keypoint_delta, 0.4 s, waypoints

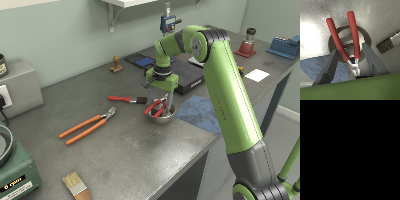R 58 553 751, 0 100 0, -85 0 52, 62. Camera 603, 2 58 82, 100 -4 0

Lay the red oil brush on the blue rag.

R498476502503501496495500503
